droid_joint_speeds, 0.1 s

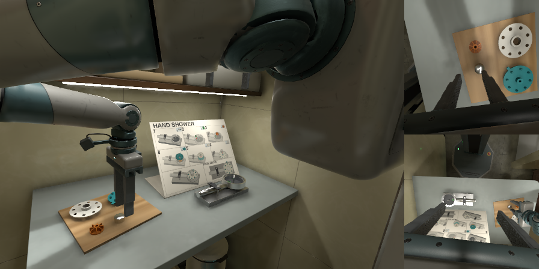R joints 136 10 -102 121 131 -68 98, 355 39 433, -1 -1 -100, 1 100 -1, 128. L joints 64 66 -91 130 66 -79 -11, 410 328 67, -1 0 -100, 98 20 -1, 50. Torso joints 835. Base. Camera -113 429 406, 81 -54 -22, -54 -84 8

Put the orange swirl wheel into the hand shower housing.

[0.00, 0.00, 0.00, 0.00, 0.00, 0.00, 0.00, 0.00, -0.09, 0.34, 0.03, -0.17, 0.02, 0.30, -0.41, 0.61, 0.000, 0.000, 0.000, 0.00]
